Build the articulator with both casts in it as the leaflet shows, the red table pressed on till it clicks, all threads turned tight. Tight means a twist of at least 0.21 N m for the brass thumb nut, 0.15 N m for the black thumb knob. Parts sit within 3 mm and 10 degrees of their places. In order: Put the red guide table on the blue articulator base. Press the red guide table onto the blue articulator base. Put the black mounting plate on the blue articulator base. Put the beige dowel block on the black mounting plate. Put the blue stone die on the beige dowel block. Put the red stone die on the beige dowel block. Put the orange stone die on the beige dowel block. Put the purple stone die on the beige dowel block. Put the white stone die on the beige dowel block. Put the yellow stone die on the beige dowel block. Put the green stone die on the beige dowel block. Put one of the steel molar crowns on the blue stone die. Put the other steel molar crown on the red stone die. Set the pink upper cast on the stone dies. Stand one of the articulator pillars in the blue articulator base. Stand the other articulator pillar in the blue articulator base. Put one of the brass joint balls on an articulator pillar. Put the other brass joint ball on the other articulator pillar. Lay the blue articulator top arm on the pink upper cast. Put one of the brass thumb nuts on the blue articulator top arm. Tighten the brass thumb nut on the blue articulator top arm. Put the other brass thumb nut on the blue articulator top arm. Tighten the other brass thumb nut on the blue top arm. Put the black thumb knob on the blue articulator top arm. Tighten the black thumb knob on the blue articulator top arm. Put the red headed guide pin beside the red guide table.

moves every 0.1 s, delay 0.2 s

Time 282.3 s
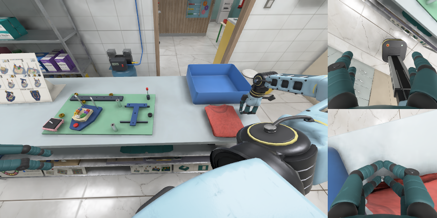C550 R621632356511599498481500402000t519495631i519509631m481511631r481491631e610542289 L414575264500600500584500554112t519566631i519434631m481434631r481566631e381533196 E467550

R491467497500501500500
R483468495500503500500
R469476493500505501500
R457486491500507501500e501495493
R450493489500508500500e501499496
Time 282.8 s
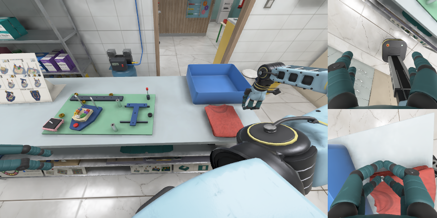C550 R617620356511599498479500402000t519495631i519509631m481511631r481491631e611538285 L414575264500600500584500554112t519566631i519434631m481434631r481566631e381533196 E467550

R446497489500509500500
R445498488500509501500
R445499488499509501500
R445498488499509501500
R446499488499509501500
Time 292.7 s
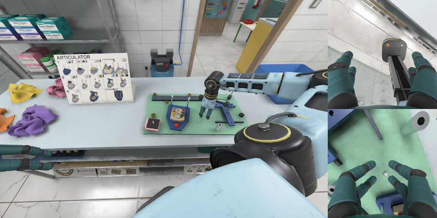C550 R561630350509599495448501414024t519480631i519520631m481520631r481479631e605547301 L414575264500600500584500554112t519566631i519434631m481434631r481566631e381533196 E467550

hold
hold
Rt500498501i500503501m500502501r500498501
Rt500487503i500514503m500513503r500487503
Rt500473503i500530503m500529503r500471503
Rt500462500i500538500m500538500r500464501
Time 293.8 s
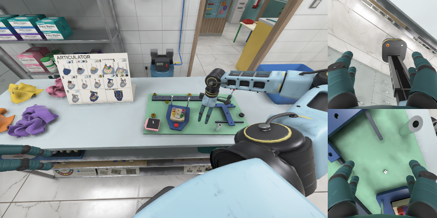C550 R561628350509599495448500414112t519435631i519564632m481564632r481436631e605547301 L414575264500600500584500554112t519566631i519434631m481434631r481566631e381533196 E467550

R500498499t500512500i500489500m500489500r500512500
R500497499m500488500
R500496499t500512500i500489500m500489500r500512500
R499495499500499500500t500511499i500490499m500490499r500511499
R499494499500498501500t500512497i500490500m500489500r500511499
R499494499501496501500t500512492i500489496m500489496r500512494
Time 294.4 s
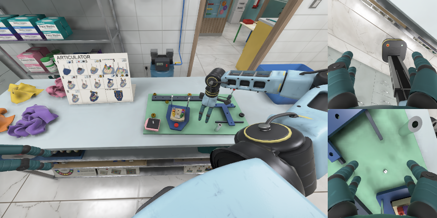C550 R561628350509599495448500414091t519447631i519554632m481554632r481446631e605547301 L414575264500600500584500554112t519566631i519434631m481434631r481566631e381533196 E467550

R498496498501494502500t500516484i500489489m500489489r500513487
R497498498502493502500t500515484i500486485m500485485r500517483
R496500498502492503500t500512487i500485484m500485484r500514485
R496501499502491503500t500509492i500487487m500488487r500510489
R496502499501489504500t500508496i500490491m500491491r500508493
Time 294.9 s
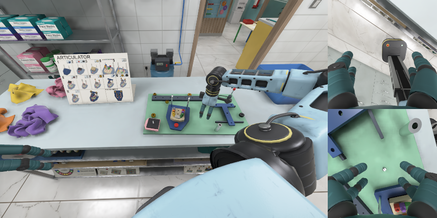C550 R560626350507600497455501411051t519470615i519537621m481536621r481467619e606546300 L414575264500600500584500554112t519566631i519434631m481434631r481566631e381533196 E467550

R496503498501488504500t500509498i500492495m500492495r500508496
R495503498501487505500t500506499i500492497m500491497r500509498
R495503498502486505500t500501499i500500499m500500499r500499500
R495503498502486506500t500504498i500497497m500497497r500503497
R495503498501486506500t500501500i500498499m500498499r500502499
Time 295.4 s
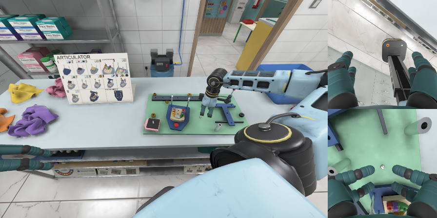C550 R558627350502600500471500404024t519481609i519522610m481522610r481480610e607545299 L414575264500600500584500554112t519566631i519434631m481434631r481566631e381533196 E467550

R495503498501486506500t500503499i500494498m500494498r500506498
R495503499501486506500t500503498i500493497m500493497r500507497
R495503498501486506500t500500501i500497501m500497501r500502501
R496503498500485505500t500501500i500499500m500499500r500501500
R496503498500485505500t500498502i500501502m500501502r500498502
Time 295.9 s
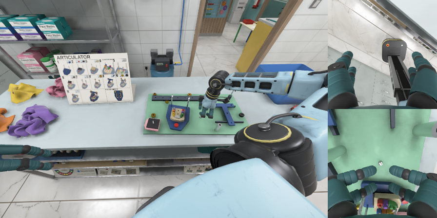C550 R555629350493600501492500400016t519485607i519517607m481517607r481484607e607544298 L414575264500600500584500554112t519566631i519434631m481434631r481566631e381533196 E467550

R495504498500485506500r500499501
R495504498500486506500
R496503498499486506500
R496503498499487505500
R497502498499487505500
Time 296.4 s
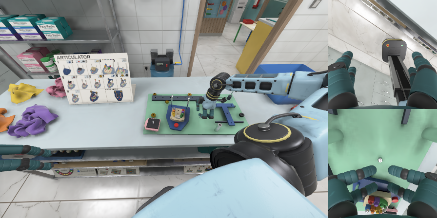C550 R553631350485599498514500401018t519483609i519517609m481517609r481483609e607545298 L414575264500600500584500554112t519566631i519434631m481434631r481566631e381533196 E467550

R497502498499488504500
R497502498499489504500
R497503498499490504500
R498503498499492503500
R498504499499493502500
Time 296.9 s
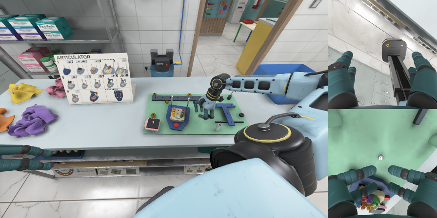C550 R551632349479597493532500405018t519483609i519517609m481517609r481483609e606546299 L414575264500600500584500554112t519566631i519434631m481434631r481566631e381533196 E467550

R499505499499494502500
R499505499
R500505499500498501500
R499504498
hold
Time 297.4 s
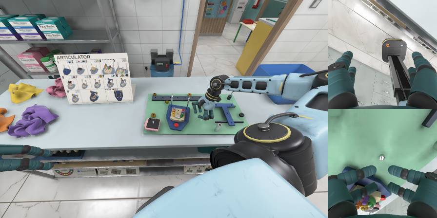C550 R551634349476597489541500409018t519483609i519517609m481517609r481483609e606547300 L414575264500600500584500554112t519566631i519434631m481434631r481566631e381533196 E467550

R500501499
hold
hold
hold
R500505499
R501511499
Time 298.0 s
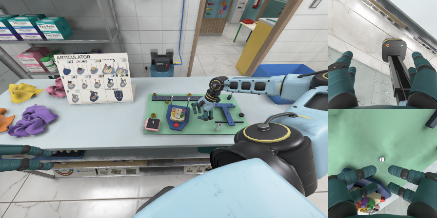C550 R551635349476597489541500409018t519483609i519517609m481517609r481483609e606548301 L414575264500600500584500554112t519566631i519434631m481434631r481566631e381533196 E467550

R501516499
R501516499
R500511499
hold
hold
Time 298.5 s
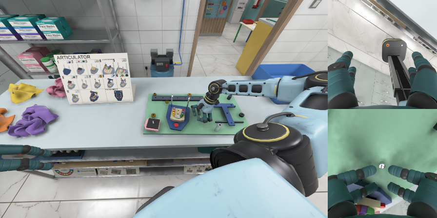C550 R551641349476597489541500409018t519483609i519517609m481517609r481483609e605550302 L414575264500600500584500554112t519566631i519434631m481434631r481566631e381533196 E467550

hold
Rt500505500i500495500m500495500r500505500
hold
Rt500505500i500495500m500495500
Rt500505500i500495500m500495500r500505500
Rt500505500i500495500m500495500r500505500
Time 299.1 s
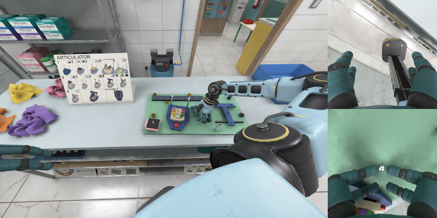C550 R551642349476597489541500409010t519487609i519513609m481513609r481487609e605550303 L414575264500600500584500554112t519566631i519434631m481434631r481566631e381533196 E467550

Rt500500499i500501500m500495500r500505500
Rt500499499i500501500m500495500r500505500
Rm500495500r500505500
Rt500503499i500496498m500498499r500502499
Rt500505498i500494497m500498497r500502497
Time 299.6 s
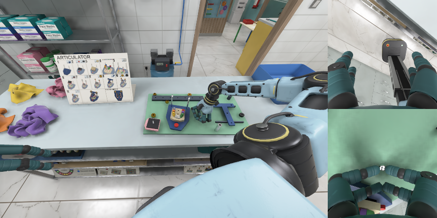C550 R551642349476597489541500409008t519488609i519513609m481507610r481494609e605550303 L414575264500600500584500554112t519566631i519434631m481434631r481566631e381533196 E467550

hold
Rt500503499
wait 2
R500498499
R500496499
R500493499
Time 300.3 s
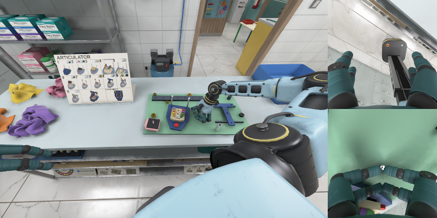C550 R551641349477597489541500409003t519491608i519510608m481507608r481494608e605550303 L414575264500600500584500554112t519566631i519434631m481434631r481566631e381534196 E467550

R500491499
R500492499t500503498i500495497m500497498r500503498
Rm500496498r500504498
Rt500504498i500494497m500495497r500505497
Rt500504497i500493496
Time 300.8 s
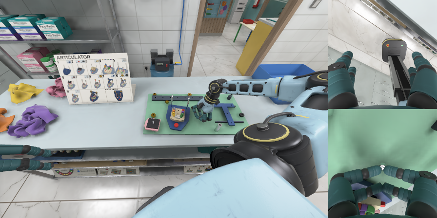C550 R551639349476597490541500409002t519491609i519510608m481506608r481494607e605549302 L414575264500600500584500554112t519566631i519434631m481434631r481566631e381533196 E467550

Rt500505497m500494496r500506496
Rt500504497i500494496m500496497r500504497
R500496498t500503499i500496498m500498499r500502499
R500492498
R500484499
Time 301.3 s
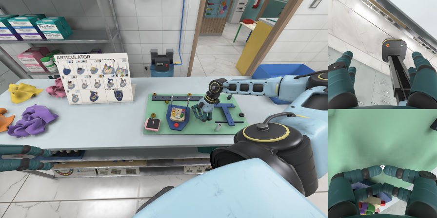C550 R551639349476597489541500409002t519491609i519510609m481506607r481494607e605549302 L414575264500600500584500554112t519566631i519434631m481434631r481566631e381533196 E467550

R500477499e504497493
R500470499
R500467498t500503498i500495497m500497498
R499466499t500503497i500494496m500496497r500504497
R498466499500498500500t500504497
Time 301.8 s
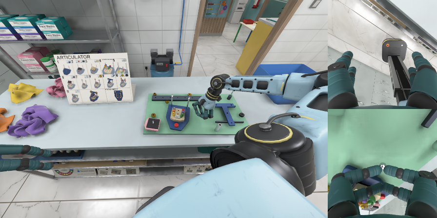C550 R551630349476597490541500409002t519492610i519510609m481506608r481494608e607546298 L414575264500600500584500554112t519566631i519434631m481434631r481566631e381533196 E467550

R495467499500494500500t500504496i500493495m500495496r500505496
R489469499500488500500t500505496i500492494m500494496r500506496
R483476499499481500500i500491493m500493495r500507495
R478486499499476500500
R476495499499473500500
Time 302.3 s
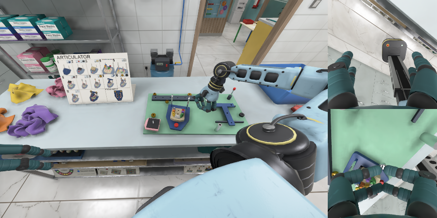C550 R549616349478597488549501413002t519492609i519510609m481506608r481494607e607545298 L414575264500600500584500554112t519566631i519434631m481434631r481566631e381533196 E467550

R475500500500472500500t500504497i500494495m500496497r500504497
R474502500500472500500i500493495m500495497
R475503500500472500500t500505497i500492494m500494496r500505496
R475504500500472500500t500505496i500491493r500506495
R476506500501472500500m500494495
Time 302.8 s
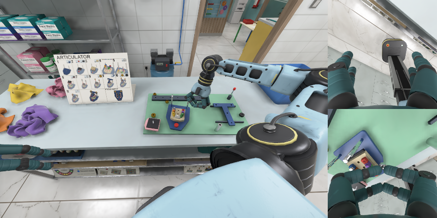C550 R538614349484597479579500439002t519492609i519510609m481506608r481494608e601553308 L414575264500600500584500554112t519566631i519434631m481434631r481566631e381533196 E467550

R477510500501474501500m500493495r500507495
R481517500500478501500
R487521500500484500500
R493520499e490505508
R497514499501496500500e495501504
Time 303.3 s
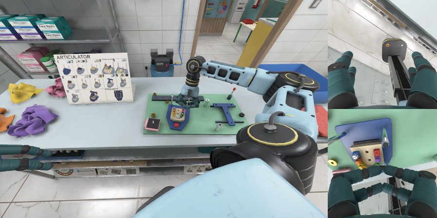C550 R529619350493596475596500473002t519492609i519510609m481506607r481495607e592561317 L414575264500600500584500554112t519566631i519434631m481434631r481566631e381533196 E467550

R500507499e499499501
Re500500500
hold
hold
R499503499
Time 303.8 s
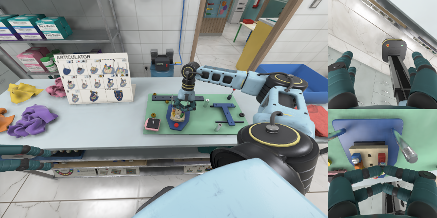C550 R528624350495597475598500479002t519492609i519510609m481506607r481495607e591561317 L414575264500600500584500554112t519566631i519434631m481434631r481566631e381533196 E467550

R499506500
R499507499t500504498m500495497r500505497
R500506499t500503499i500494495m500497498r500503498
R500505499t500502499i500495496m500498499r500502499
R500505499
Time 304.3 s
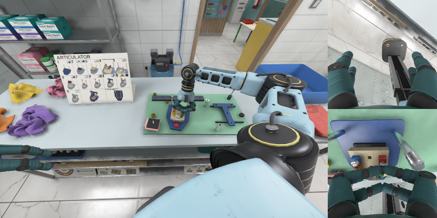C550 R528626350494597475598500479002t519491609i519510609m481506608r481494608e591562318 L414575264500600500584500554112t519566631i519434631m481434631r481566631e381533196 E467550

hold
Rt500503498i500497499m500497498r500503498
Rm500496498r500504498
hold
Rm500496497
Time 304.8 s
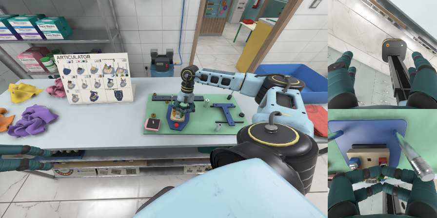C550 R528627350495597475598500479000t519493608i519506606m481506608r481494608e591562318 L414575264500600500584500554112t519566631i519434631m481434631r481566631e381533196 E467550

Ri500498499m500495497r500505497
Rt500503499i500497499
R501500499
hold
Rt500503498i500496498m500494496r500506496
Rt500504497m500493495
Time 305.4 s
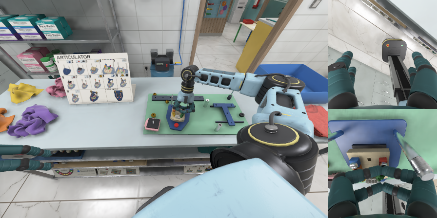C550 R528627350494597475598500479000t519494608i519506607m481506608r481494608e591562318 L414575264500600500584500554112t519566631i519434631m481434631r481566631e381533196 E467550

Ri500495497r500507495
Rt500505496i500494496m500492494r500508494
hold
Rt500505497
Rt500503497i500496497m500494495r500506495
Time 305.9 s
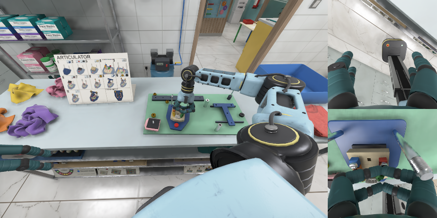C550 R528627350495597475598500479000t519494608i519505606m481506608r481495608e591562318 L414575264500600500584500554112t519566631i519434631m481434631r481566631e381533196 E467550

Rt500498499i500502500m500500498r500500498
Rt500492501i500508502m500508500r500492500
Rt500490501i500511503m500510501r500490501
hold
Ri500509503
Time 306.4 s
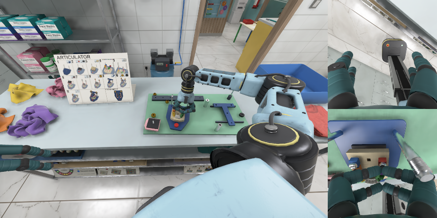C550 R528627350495597475598500479006t519488608i519509606m481511608r481489608e591562318 L414575264500600500584500554112t519566631i519434631m481434631r481566631e381533196 E467550

Ri500504501
hold
R500497499i500499500
R500493499i500499500
R501490499
R501488499
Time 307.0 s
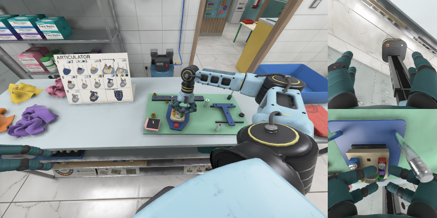C550 R528627350494597475598500479017t519484609i519517609m481516609r481484609e591562318 L414575264500600500584500554112t519566631i519434631m481434631r481566631e381533196 E467550

R501490499
R500493499
hold
hold
hold
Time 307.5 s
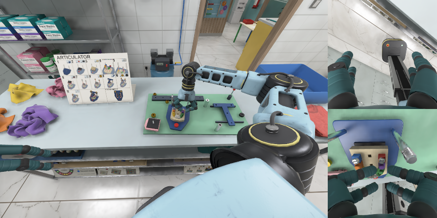C550 R528623350494597475598500479016t519484609i519516609m481516609r481484609e591561317 L414575264500600500584500554112t519566631i519434631m481434631r481566631e381533196 E467550

R500495499
R500490499
R500486499
R500486499
R500490499
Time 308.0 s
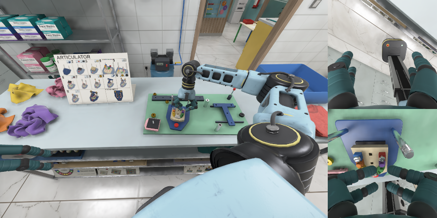C550 R528621350494597475598500479016t519484609i519516609m481516609r481484609e591561317 L414575264500600500584500554112t519566631i519434631m481434631r481566631e381533196 E467550

hold
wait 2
Rt500500501r500499500
Rt500495507i500506507m500506507r500494507
Rt500481519i500521519m500521519r500479519
Rt500464521i500539522m500539522r500461522
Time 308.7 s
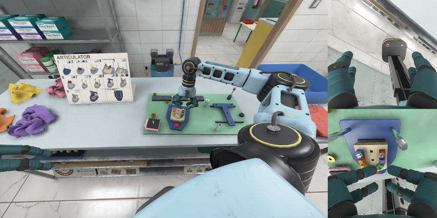C550 R528618350494597475598500479017t519483609i519516609m481516609r481484609e592560317 L414575264500600500584500554112t519566631i519434631m481434631r481566631e381533196 E467550

Rt500458515i500540516m500541516r500460516
Rt500470505i500534506m500534506r500466506
Rt500486500i500519500m500519500
Rt500494499
hold
